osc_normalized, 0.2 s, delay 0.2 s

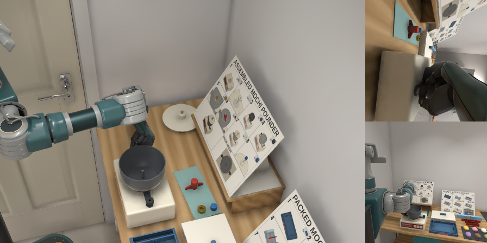R 447 -138 118, -67 -39 -63, 45 -89 7, 10, tips 13 30 124, 15 63 125, 7 45 62, -10 43 56, -22 42 50. Base. Camera -42 -1171 1449, 39 58 -71, 85 -53 3

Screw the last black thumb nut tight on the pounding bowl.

[0.004, -0.001, -0.005, 0.000, 0.007, -0.100, 1.00, 0.001, -0.031, 0.018, -0.006, 0.022, 0.018, 0.000, 0.000, 0.000, 0.000, 0.000, 0.000, 0.000, 0.000, 0.000, -0.002, 0.000, 0.000]
